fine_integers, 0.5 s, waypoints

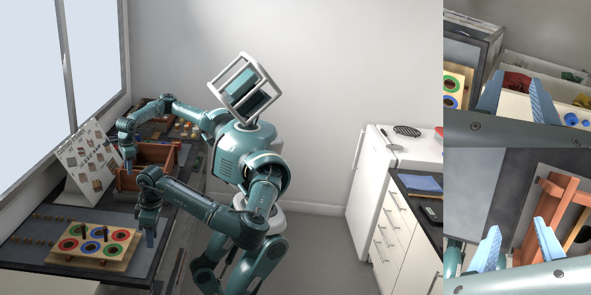R 446 -281 1001, -1 -1 -100, 13 -99 1, 44. L 448 302 1087, 0 0 -100, 37 93 0, 34. Base. Camera 598 1193 1838, -33 -84 -44, -94 34 6
44601,-28078,100126,31276,2092,-135,4383,44840,30207,108694,-5922,-30830,8,3440,0,0,0

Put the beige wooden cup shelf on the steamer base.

51801,-12394,99322,29492,10799,-45,4383,44832,30226,108677,-5922,-30829,17,3440,-4,6,-1
